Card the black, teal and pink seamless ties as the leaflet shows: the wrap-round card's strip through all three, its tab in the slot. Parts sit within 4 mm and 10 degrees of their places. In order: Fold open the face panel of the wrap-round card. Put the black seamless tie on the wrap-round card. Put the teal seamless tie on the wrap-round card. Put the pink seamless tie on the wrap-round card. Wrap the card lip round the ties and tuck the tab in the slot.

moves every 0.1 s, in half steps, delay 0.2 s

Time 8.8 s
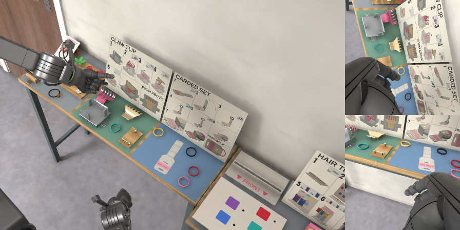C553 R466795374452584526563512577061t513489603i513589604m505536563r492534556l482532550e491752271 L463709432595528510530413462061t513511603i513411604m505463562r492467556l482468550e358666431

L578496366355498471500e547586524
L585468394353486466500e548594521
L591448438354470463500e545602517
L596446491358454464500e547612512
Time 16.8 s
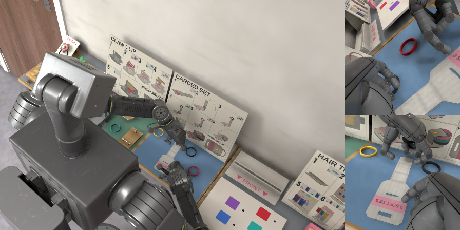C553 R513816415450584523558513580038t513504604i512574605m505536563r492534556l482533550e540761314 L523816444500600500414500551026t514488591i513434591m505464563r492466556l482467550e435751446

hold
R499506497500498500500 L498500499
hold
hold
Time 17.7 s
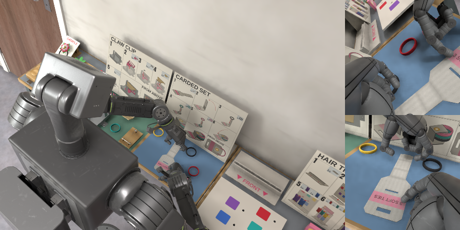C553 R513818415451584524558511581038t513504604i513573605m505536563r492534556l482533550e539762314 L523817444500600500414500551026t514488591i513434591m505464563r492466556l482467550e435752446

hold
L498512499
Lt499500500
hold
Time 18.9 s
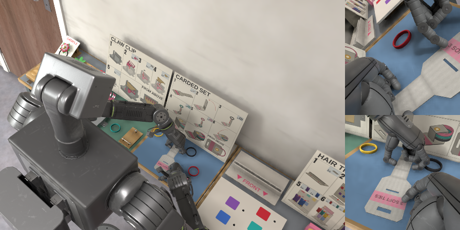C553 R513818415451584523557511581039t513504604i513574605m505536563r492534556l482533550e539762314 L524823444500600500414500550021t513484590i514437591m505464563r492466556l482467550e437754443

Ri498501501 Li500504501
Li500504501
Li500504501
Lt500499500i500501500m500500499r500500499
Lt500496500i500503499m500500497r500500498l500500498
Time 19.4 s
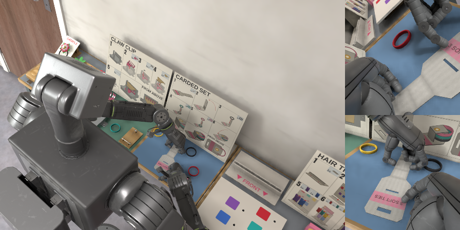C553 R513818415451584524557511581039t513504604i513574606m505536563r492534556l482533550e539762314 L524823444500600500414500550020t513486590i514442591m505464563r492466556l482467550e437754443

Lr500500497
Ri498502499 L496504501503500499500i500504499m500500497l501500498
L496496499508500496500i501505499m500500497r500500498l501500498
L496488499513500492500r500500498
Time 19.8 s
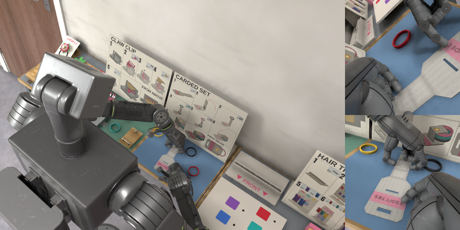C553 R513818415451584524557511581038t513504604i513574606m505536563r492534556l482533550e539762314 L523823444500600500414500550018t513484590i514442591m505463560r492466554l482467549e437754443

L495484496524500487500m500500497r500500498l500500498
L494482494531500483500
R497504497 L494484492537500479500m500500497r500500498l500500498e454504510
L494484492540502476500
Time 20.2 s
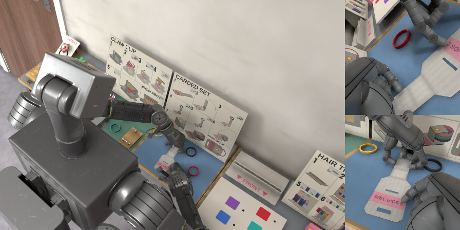C553 R513818415451584524557511581038t513504604i513573605m505536563r492534556l482533550e539762314 L523822444503600506414500550018t513483591i514442592m505463557r492467552l483467547e434754444

L494484487541502474500
L492484487541502474500
L491482484540500476500
L491482482540500476500
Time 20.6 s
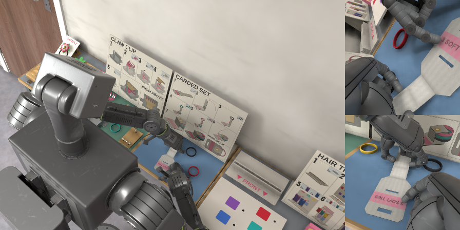C553 R513818415451584523557511581039t513504604i512574605m505536563r492534556l482533550e539762314 L523820444516595527414500551018t514483591i514442592m505463554r492467550l482467545e426755445

L491484484534500480500
L492486487529500484500t501496499i501504499m500499500r500499499l500499499
L494490492518500489500t501496499i500503500
Lt501496500i500503502m500500508r500500506l500501505
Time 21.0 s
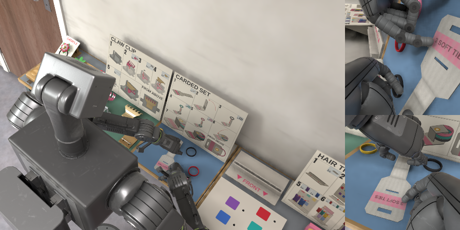C553 R513818415451584523557511581039t513504604i512574605m505536563r492534556l482533550e540762314 L522817442528584546414500551014t513482590i515446590m505463554r492467550l482467545e419761440

Lt501496501i500503502
L500500500t500496500i500503501l500501505
Lt500495500i500505500
Lt500495500i500505500
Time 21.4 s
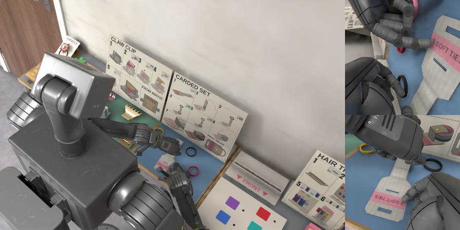C553 R513818415451584523557511581039t513504604i512574605m505536563r492534556l482533550e540762314 L522815441531579553414500551009t514478590i515449591m505463558r492467552l482467547e417763437

R498500499500500500500 Li500505500
Lt500497500i500504499
Lt500496500
Lt500496500i500502500
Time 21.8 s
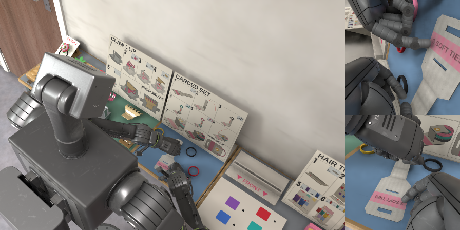C553 R513818415451584523557511581039t513504604i512574605m505536563r492534556l482533550e539762314 L522815441532579553414500551001t514472591i516455592m505463562r492467555l482467550e417763437

Lt500495500i500501500
R499498497 L498498499t500501500i499494500
R498492499i500501500 L500498500492500504500t500508501i499488500
R496486501i500501500 L501498503485500507500t499513500i498484500
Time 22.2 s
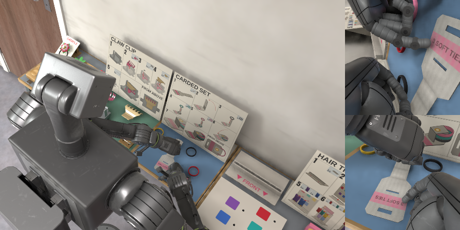C553 R513818415451584524557511581039t513504604i512574605m505536563r492534556l482533550e539762314 L522815441532579553414500551000t514468591i516457592m505463562r492467555l482467550e417763437

R497480501i501500500 L502496507474500514500t499516500i498482500
R500480500497498501500i501499500 L503496510468500519500t499513500i498486500
R501496498 L503496510462498523500t499509500
R501514498 L503496510460498524500
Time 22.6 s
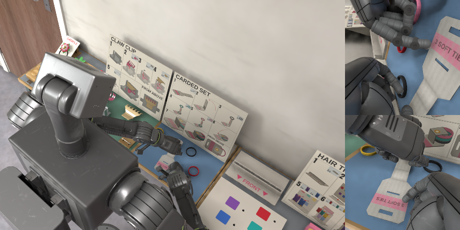C553 R513817415451584523557511581039t513504604i512575605m505536563r492534556l482533550e540762314 L522815442529583547414501551014t514479591i514442592m505463562r492467555l482467550e418761439

R501522496 L505496510458498524500
R502520494 L504496512456500523500
R499512496 L504496512458500524500
L505494510459500522500
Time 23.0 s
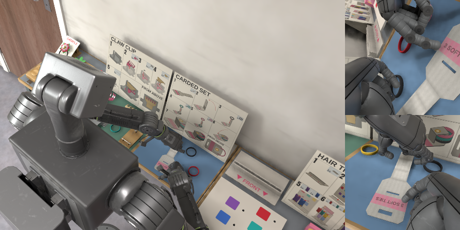C553 R513817415450584522557512581039t513504604i512574605m505536563r492534556l482533550e540761314 L522816443517594529413500550027t513488591i513433592m505463562r492467555l482467550e424755446

R499506497 L504496508466498518500
L502496505472498514500
L501498503
hold
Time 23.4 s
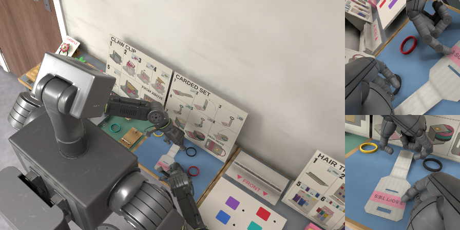C553 R514818414450584523557512582039t513504604i513574605m505536563r492534556l482533550e540761314 L523815444504600507413500550027t513488591i513433592m505463562r492467555l482467550e431751448

L500498500497500501500
Ri498500500
hold
hold
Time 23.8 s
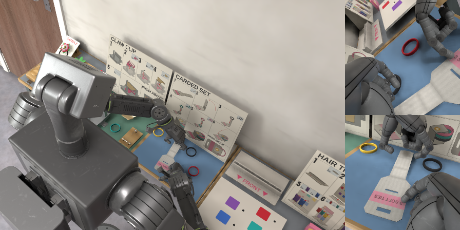C553 R514818414450584523557511582038t513504604i514574605m505536563r492534556l482533550e540761314 L523815444501600500413500549027t513488591i513433592m505463562r492467555l482467550e434750448

Ri498501500
hold
hold
Ri498501500
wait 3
Ri498501500
Ri497501500
hold
hold
L498514499
L500526500
L501536498
L501538498
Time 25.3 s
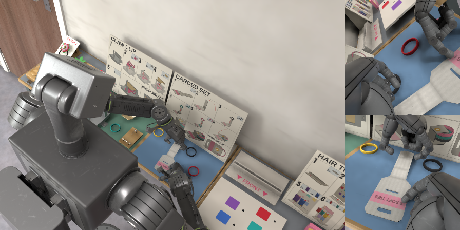C553 R514818415450584523557511582038t513504604i512574606m505536563r492534556l482533550e540761314 L523816444500600500413500549027t513488591i513433592m505463562r492467555l482467550e434751448

L499534497
Ri498502500 L499528497
L498518499
hold
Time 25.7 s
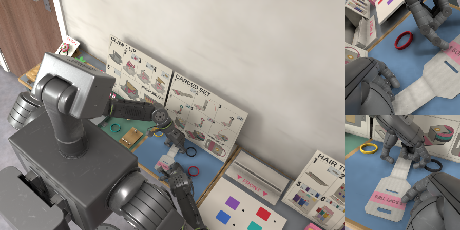C553 R514818415450584523556511582038t513504604i512574606m505536563r492534556l482533550e540761314 L523822444500600500413500549027t513488591i513433592m505463562r492467555l482467550e436752445

Ri498502499
Ri498501499
Li500501500
hold
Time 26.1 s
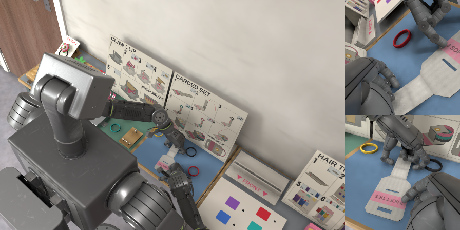C553 R513818414450584523556511582039t513504604i512575606m505536563r492534556l482533550e540761314 L523823444501600500413500549027t513488591i513433591m505463562r492467555l482467550e436753444

hold
L498506499t501500500
L498504499i500500501
hold
Lt500497500i500503501
Ri498501500 Lt500495500i500505501
hold
L498504499i501505500
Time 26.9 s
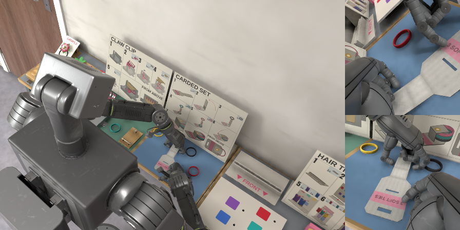C553 R514818415450584523556511582039t513504604i513574605m505536563r492534556l482533550e540761314 L523823444501600500413500549026t513487590i513434591m505463562r492467555l482467550e436753444

Lt500503500i501505500
hold
Li500504501
Lt500501500i500500501
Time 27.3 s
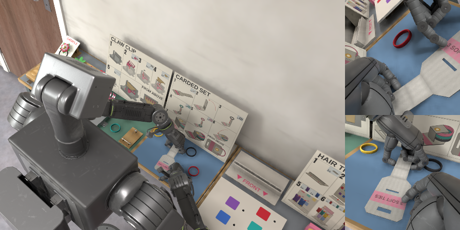C553 R514818414450584523556511582039t513504604i513574605m505536563r492534556l482533550e540761314 L523823444501600500413501549020t513484590i514439591m505463562r492467555l482467550e436753444

Lt500498500i500502500m500500498r500500499l500500499
Lt500497500i500503499m500500497r500500497l501500498
L496502501t500496499i500504499
L496494499508500496500t501496500i501505500m500500497l501500498
L496486499515500493500m500500497r500500498l500500498
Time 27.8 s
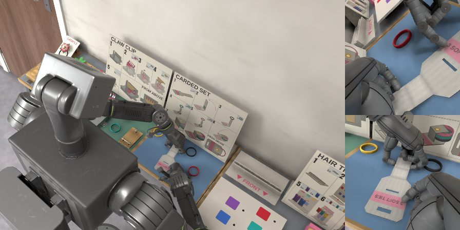C553 R514818414450584523556511582039t513504604i513574605m505536563r492534556l482533550e540761314 L523823444501600500413500549019t513484590i514440591m505463560r492466554l482467549e437753444

L495482496525500488500r500500498
L494482494534500482500t500496499i500504499m500500497r500500498l500500498
L494484492537500479500i501506498r500500498
L495486490539500478500m500500498l500499498
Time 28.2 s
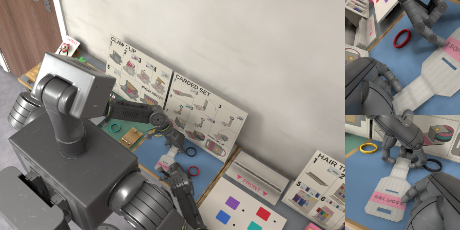C553 R514818415450584523557511582038t513504604i513574605m505536563r492534556l482533550e540761314 L523822444505599509413500549018t514483591i515442592m505463557r492467551l482467546e433753446

L495486490540500476500i501506498r500499498
L494484487542502476500
L493482485542502476500
L491482482539500478500
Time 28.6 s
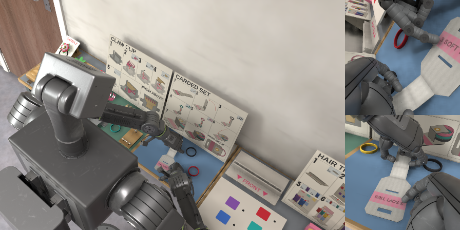C553 R514818415450584523557511582039t513504604i512574605m505536563r492534556l482533550e540761314 L523819444517594530413500549017t514482591i514441592m505463555r492466549l482466544e426755445

L491484484534500480500m500499499r499499499l500499499
L492488487527500484500
L494492492518500489500
hold
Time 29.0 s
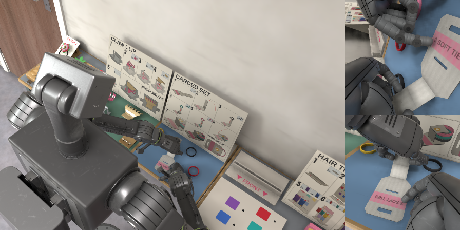C553 R514818415450584523557511582039t513504604i512574605m505536563r492534556l482533550e540761314 L522816442528583549413500549017t514482591i514441592m505463554r492465548l482466544e419761440

hold
hold
hold
Ri499501500 Lr500499500
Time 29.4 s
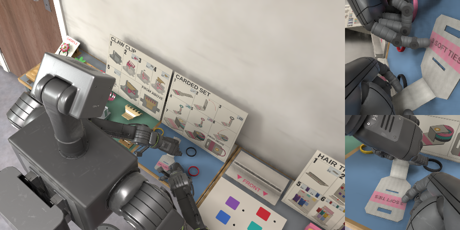C553 R514818415450584523557511582039t513504604i512574605m505536563r492534556l482533550e540761314 L521815441531579554413500549018t514482591i514441592m505462554r491465548l482465543e417763437

Lt501498502i500503503m500500501
Lt502506509i498492511m500501503r500500501l500500501
Lt499517513i498477513m500500505l501501502
Lt501525511i499470508m500500505r500502506l501501505
Lt498522504m500500505r500501504l500501503
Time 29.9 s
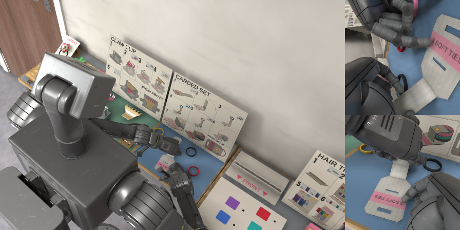C553 R514818414450584523557511582039t513504604i513574605m505536563r492534556l482533550e540761314 L522815441531579554413500549021t515484596i513438600m505463556r491465548l482465544e417763437

Lt499513499m500501504
Lt498506498i500497499r500500502l500500501
hold
Ll500500501
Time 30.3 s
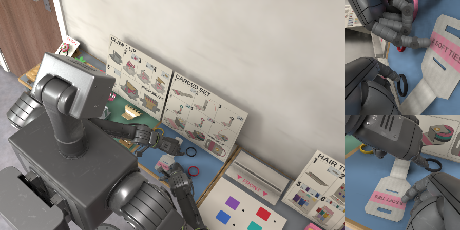C553 R514818414450584523557511582039t513504604i513574605m505536563r492534556l482533550e540761314 L521815441531579554413500549058t513508604i513412604m505463561r491466553l482467547e417763437

Ri498501500 Lr500500502l500500501
L498498499498498499500l500500501
L496496499492492499500
L494494498484484497500
L492492499475476493500l500500501
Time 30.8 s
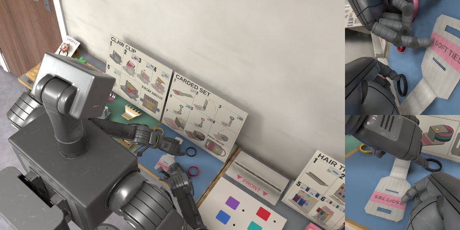C553 R514818414450584523557511582039t513504604i513574605m505536563r492534556l482533550e540761314 L521815441531579553413501549061t512511603i513411604m505464562r492466555l482467549e417763437

L490490499469470491500
L489488501465466490500
L489488501465466490500l501501500
L489488501463466490500e486512478
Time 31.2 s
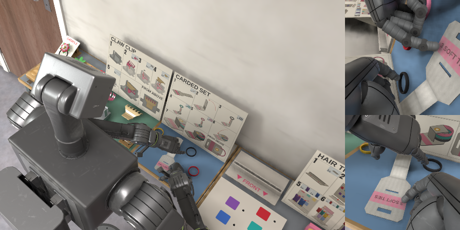C553 R514818415450584523557511582038t513504604i513574605m505536563r492534556l482533550e540761314 L520814441527584547408508539061t512511603i513411604m505464562r492466556l482467550e415765434

L489488501465466492500
L489488502465464492500
L489488502465464492500
L487488502463464490500
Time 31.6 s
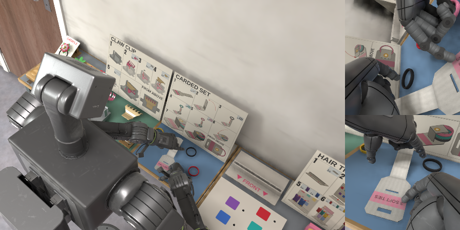C553 R514818414450584523557511582039t513504604i513574605m505536563r492534556l482533550e540761314 L519813441524591534403518518061t512511603i513411604m505464562r492466556l482467550e412767431

L487490502463464490500
L487490500463464490500
L487490500465466490500
L487492500465466492500
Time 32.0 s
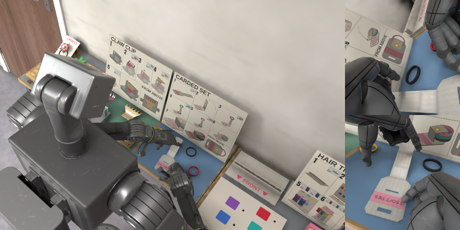C553 R514818415450584523557511582039t513504604i513574605m505536563r492534556l482533550e540761314 L517811441523595519403524494061t512511603i513411604m505464562r492466556l482468550e410769426

L487490502465466492500
L487490502463464490500
L487490502463464490500
L485492501463464490500
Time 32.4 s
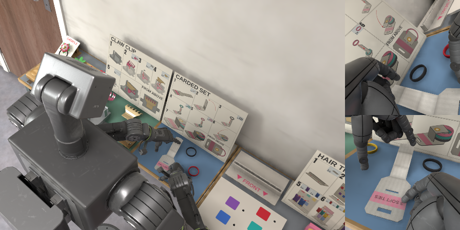C553 R514818415450584523557511582039t513504604i513574605m505536563r492534556l482533550e540761314 L515810441525597504408525471061t512511603i513411604m505464562r492466556l482468550e409771420

L487490500465464492500
Ri499501499 L485492499465466492500
L487492500465466492500
L487496500465466490500
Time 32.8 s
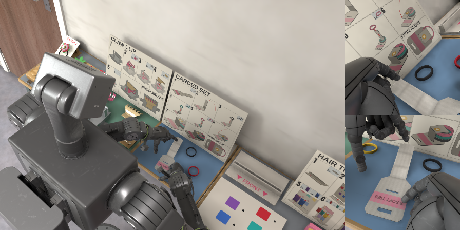C553 R514818414450584523557511582039t513504604i513574605m505536563r492534556l482533550e540761314 L513808440530595490417521448061t512511603i513411604m505464562r492466556l482468550e408773414

L487502500463464490500e502508465
Ri498501500 L490512499463464491500e497504478
L492520499463464491500e498502487
L496530499465464492500e498500493
